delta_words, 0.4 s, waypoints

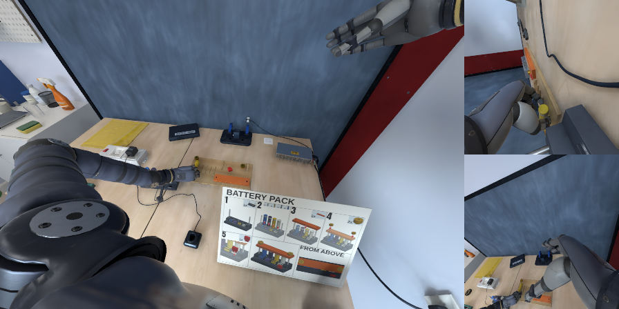R 211 73 386, -78 57 24, 29 0 96, 96, tips 15 -12 123, 21 106 124, 4 106 125, -13 107 122, -28 104 102. L -203 662 517, 13 57 81, -99 0 16, 17, tips 15 -25 124, 15 -70 125, 7 -43 74, -10 -40 66, -21 -39 59. Base. Head 29 46. Camera 683, 0 72 70, 100 0 0

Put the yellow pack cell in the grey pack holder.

R right 0 L right 0 close 5t500499500i500507500m500500500r500500500l500500500 B500500500
